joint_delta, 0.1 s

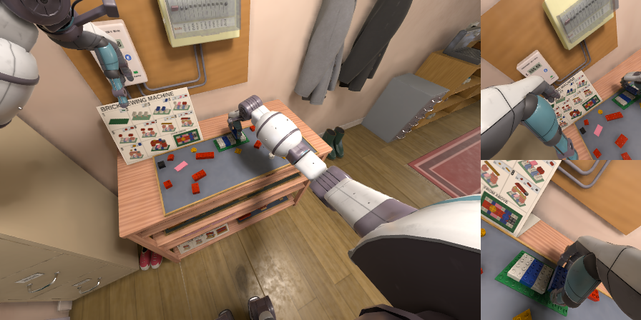R joints 50 26 -27 81 27 -66 15, 842 -242 843, 0 0 -100, 99 10 0, 57, tips 21 20 153, 33 97 155, 8 97 154. L joints 87 39 -49 115 52 -105 55, 688 129 1249, 0 0 -100, -100 0 0, 119, tips 22 14 152, 30 -130 154, 6 -130 154. Torso joints 528. Camera 149 -25 1497, 59 -21 -78, -33 -94 0

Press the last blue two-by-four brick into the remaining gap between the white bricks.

R499500500500499501501485t503537491i499481497m499481495
